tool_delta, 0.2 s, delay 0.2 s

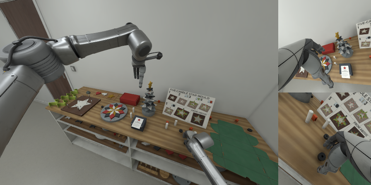R 374 723 420, 0 100 0, 17 0 99, 74, tips 11 7 134, 25 97 136, 6 96 135, -11 99 131. L 8 237 517, 0 100 0, 10 0 -100, 104, tips 9 10 133, 25 -112 135, 6 -113 135, -11 -113 131. Base. Head -6 31. Camera 758, 0 53 85, 100 0 0

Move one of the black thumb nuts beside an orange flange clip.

R500500516500500500504t500497500i500501499m500501500r500500500 L500500500500500500500
